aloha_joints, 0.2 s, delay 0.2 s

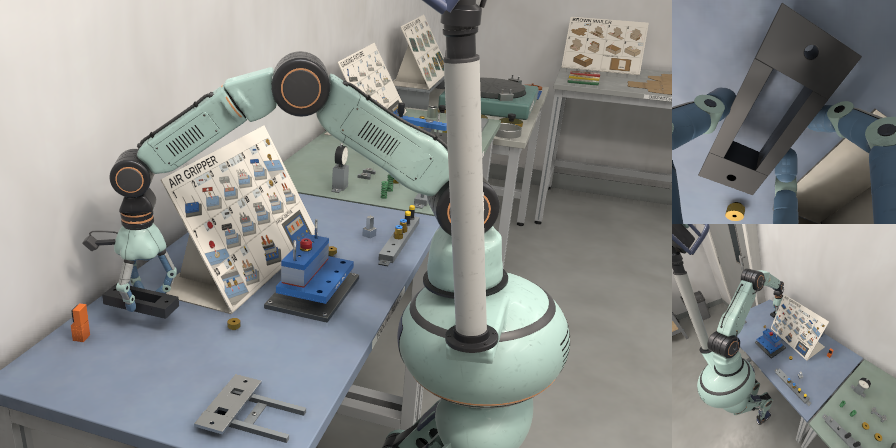R joints -23 42 76 -4 55 115, 536 236 53, -1 0 -100, 1 -100 0, 48, tips 0 -46 147, 20 14 145, -22 15 145. Torso joints 272. Base. Camera -218 1279 768, 30 -86 -41, -94 -34 3
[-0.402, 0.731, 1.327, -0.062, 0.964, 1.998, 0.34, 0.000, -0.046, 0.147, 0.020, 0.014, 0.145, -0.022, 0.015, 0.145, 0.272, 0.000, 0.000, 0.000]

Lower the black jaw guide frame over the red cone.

[-0.433, 0.526, 1.606, -0.074, 0.894, 1.794, 0.21, 0.000, -0.025, 0.142, 0.009, 0.006, 0.139, -0.012, 0.006, 0.140, 0.272, 0.000, 0.000, 0.000]
